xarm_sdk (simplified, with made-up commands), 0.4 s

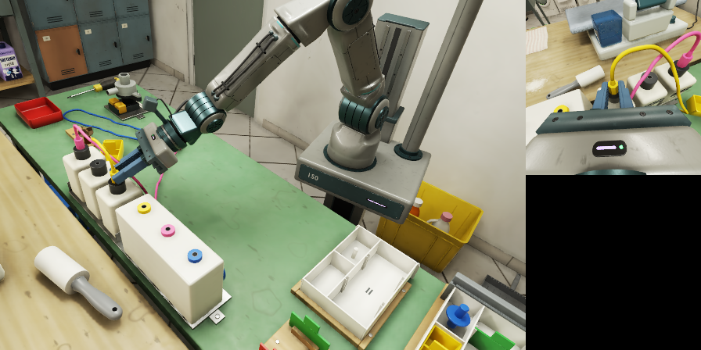R 635 -343 1011, 73 -46 -50, -53 -85 1, 17. Camera 1012 182 1502, -70 -35 -62, -51 86 9
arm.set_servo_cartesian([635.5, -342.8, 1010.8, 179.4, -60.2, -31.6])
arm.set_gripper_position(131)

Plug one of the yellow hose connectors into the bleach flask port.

arm.set_servo_cartesian([635.5, -342.3, 1015.2, 179.3, -60.1, -31.5])
arm.set_gripper_position(247)
